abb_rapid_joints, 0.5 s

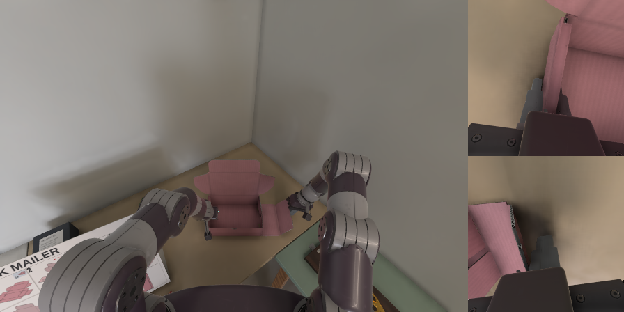R joints 18 68 -3 91 36 36 -51, 480 -243 17, -1 37 -93, 1 -93 -37, 0. L joints -13 12 91 52 -75 6 87, 471 116 20, 41 1 -91, 1 -100 0, 13. Torso joints 744. Base. Camera 22 0 825, 72 0 -69, 1 -100 0
T_ROB_R: MoveAbsJ [17.8,68.3,-2.6,91.3,36.1,36.2,-50.6], vmax, fine, tool0;
T_ROB_R: g_MoveTo 0.0;
T_ROB_L: MoveAbsJ [-13.0,12.3,90.6,51.9,-75.1,5.9,87.4], vmax, fine, tool0;
T_ROB_L: g_MoveTo 13.0;
Set_torso [744.2];
Set_base [0.0,0.0,0.0];

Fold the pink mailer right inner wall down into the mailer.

T_ROB_R: MoveAbsJ [19.3,67.3,-1.3,91.7,48.3,44.0,-61.4], vmax, fine, tool0;
T_ROB_R: g_MoveTo 0.4;
T_ROB_L: MoveAbsJ [-13.2,12.7,95.4,45.5,-76.1,6.3,88.9], vmax, fine, tool0;
T_ROB_L: g_MoveTo 3.8;
Set_torso [743.3];
